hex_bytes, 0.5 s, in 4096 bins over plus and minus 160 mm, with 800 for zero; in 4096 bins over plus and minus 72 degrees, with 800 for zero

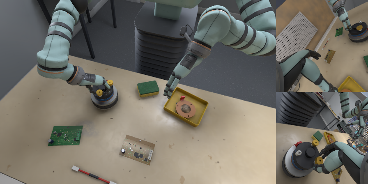R -144 490 340, 1 100 0, 99 -1 14, 30, tips 13 18 105, 18 61 106, 3 60 105. L 134 400 310, -1 100 -1, 63 1 77, 81, tips 13 16 100, 18 -95 101, 3 -95 102. Base. Camera 1353, 1 82 57, 100 -2 0

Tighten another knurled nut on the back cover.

8047FC800800800800F158048727E87F47797E98007C67F48027FD801800800800008800800800800800800800800800800800800
